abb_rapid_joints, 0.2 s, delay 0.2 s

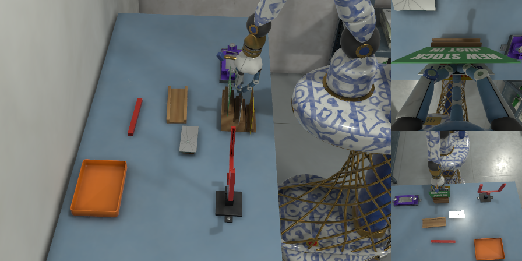R joints -4 20 -12 139 22 13 91, 392 -39 146, 15 0 -99, -50 -87 -7, 2, tips 0 -8 148, 7 4 148, -9 5 148. Torso joints 579. Base. Camera 469 1304 1296, 4 -70 -71, -100 -6 0
MoveAbsJ [-3.9,20.0,-12.3,139.4,22.3,13.5,91.3], vmax, fine, tool0;
g_MoveTo 2.0;
Set_thumb [0.0,-8.1,147.6];
Set_index [7.1,3.7,147.8];
Set_middle [-9.4,5.4,147.5];
Set_torso [578.9];
Set_base [0.0,0.0,0.0];

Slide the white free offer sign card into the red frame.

MoveAbsJ [-4.3,19.7,-12.7,139.4,22.0,13.9,91.6], vmax, fine, tool0;
g_MoveTo 49.6;
Set_thumb [0.0,25.1,119.0];
Set_index [-32.0,-18.3,103.3];
Set_middle [32.7,-18.6,101.9];
